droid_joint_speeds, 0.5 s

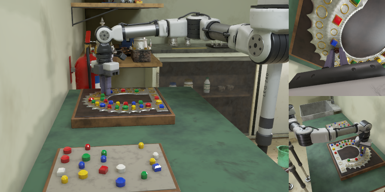R joints 81 96 -96 82 96 -85 -40, 690 -381 56, 0 -1 -100, -65 76 0, 15. Torso joints 596. Base. Camera 743 753 364, -17 -94 -28, -98 18 1

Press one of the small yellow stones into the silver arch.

[0.00, 0.02, 0.02, 0.00, 0.01, -0.03, 0.00, 0.80, 0.001, 0.000, 0.000, 0.000]
